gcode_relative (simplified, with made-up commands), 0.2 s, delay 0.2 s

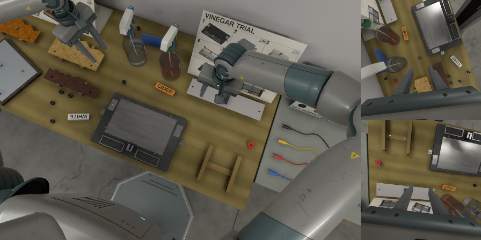R 570 -102 180, -1 9 -100, 0 100 9, 52. L 553 329 227, -1 -17 -99, -98 20 -3, 50. Base. Camera 236 -123 974, 25 11 -96, 38 -92 0

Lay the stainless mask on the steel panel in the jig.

T1 G91 G1 X22.4 Y-17.9 Z-31.1 A-1.2 B0.0 C0.1 S52.0
T2 G91 G1 X28.5 Y12.3 Z-12.1 A1.6 B2.0 C18.0 S50.0
